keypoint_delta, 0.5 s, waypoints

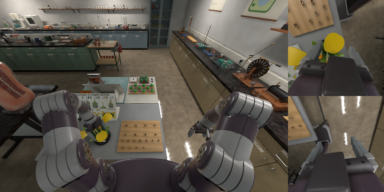R 373 673 293, 0 100 0, 100 0 0, 94. L -313 657 298, 18 96 -23, -44 -13 -89, 88. Base. Camera 902, 0 70 71, 100 0 0

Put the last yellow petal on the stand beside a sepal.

R500500500 L501464494562505514387510531
